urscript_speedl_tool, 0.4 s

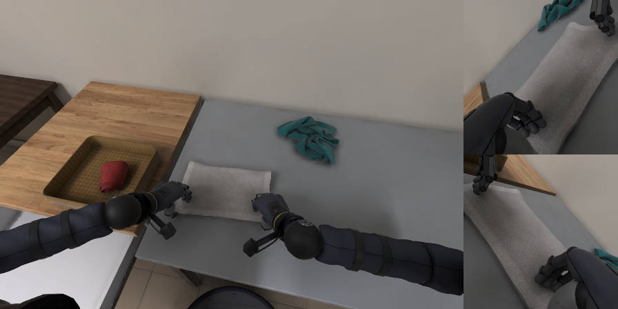R 86 618 250, -4 99 13, -31 -14 94, 37, tips 15 21 124, 21 72 126, 4 73 125, -12 73 122, -28 75 109. L -157 620 283, 5 100 8, -50 9 -86, 38, tips 15 -20 124, 21 -73 125, 4 -73 125, -12 -74 122, -28 -76 110. Base. Head 4 52. Camera 1447, 0 79 62, 100 0 0

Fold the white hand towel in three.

speedl(in_tool([0.000, -0.003, 0.025, 0.00, 0.00, 0.00]), a=5) # right
rq_move(157) # right
set_thumb([0.000, 0.000, 0.000]) # right
set_index([0.000, 0.000, 0.000]) # right
set_middle([0.000, 0.000, 0.000]) # right
set_ring([0.000, 0.000, 0.000]) # right
set_little([0.000, 0.000, 0.000]) # right
speedl(in_tool([0.002, 0.001, 0.029, 0.00, 0.00, 0.00]), a=5) # left
rq_move(152) # left
set_thumb([0.000, 0.000, 0.000]) # left
set_index([0.000, 0.000, 0.000]) # left
set_middle([0.000, 0.000, 0.000]) # left
set_ring([0.000, 0.000, 0.000]) # left
set_little([0.000, 0.000, 0.000]) # left
set_base([0.000, 0.000, 0.000])
set_head([0.00, 0.00])
